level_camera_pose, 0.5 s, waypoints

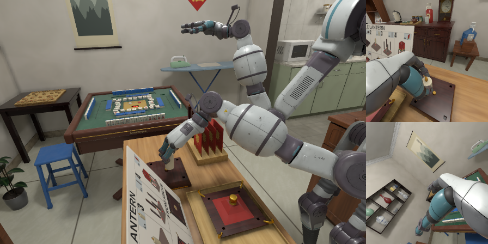R 26 12 1048, -96 10 -25, -26 -10 96, 119, tips 21 -14 152, 30 130 154, 6 130 155. L -65 441 628, -37 89 26, 58 0 81, 27, tips 22 -35 153, 30 -82 154, 6 -81 154. Camera 576, -1 44 90, 100 3 0
R506503512404510475474490596119t500500500i500500500m500500500 L484610407463589526558500581027t500500500i500500500m500500500

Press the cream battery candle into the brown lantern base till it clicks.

R507503512404510475474490596119 L479613411463589527558500581012t503468488i499521493m500511496
